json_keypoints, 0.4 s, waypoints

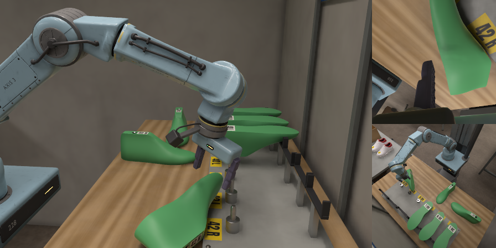R 649 -28 132, -24 17 -96, 78 -55 -29, 72. Base. Camera 689 -705 433, -10 95 -29, 99 10 0
{"arm": {"points": [678.0, -48.3, 247.0, 613.1, -2.9, 145.8, 685.0, -53.5, 118.8]}, "base": [0.0, 0.0, 0.000]}

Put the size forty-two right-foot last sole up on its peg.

{"arm": {"points": [658.0, -35.3, 167.3, 594.0, 10.0, 65.5, 665.1, -42.0, 39.1]}, "base": [0.0, 0.1, 0.000]}
